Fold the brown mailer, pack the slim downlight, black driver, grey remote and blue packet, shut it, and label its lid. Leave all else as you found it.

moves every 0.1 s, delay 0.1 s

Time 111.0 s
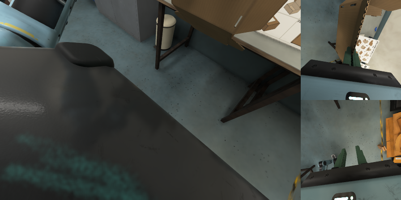C565 R620560206516598514572498430030e592513123 L535508338549572549551431551003e459512343 E544565

L536462465e533457472
L537463465e538467470
L531469470501501499500e533474472
L517483483e517487484
L504495496501501499500e504497496
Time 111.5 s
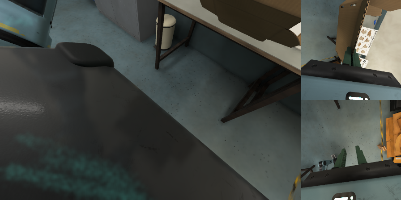C564 R620560206516598514572498430030e591513124 L553490320549572548552431551003e474495329 E544565

Le499501501
hold
hold
hold
L501499500
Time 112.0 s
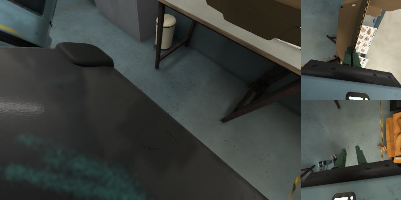C564 R620560206516598514572499430030e591513123 L553489320550572548552430550003e474495329 E544565

hold
hold
hold
E495497
E474487
E442471
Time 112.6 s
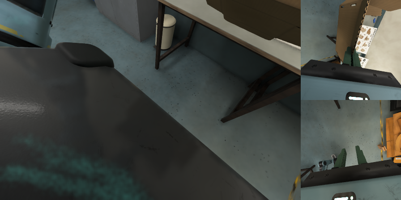C564 R621560207516598515572499431030e593513124 L552489320549572549551430551003e474495329 E543564

E410456
E391447
E391447
L500500499 E412457
E445473
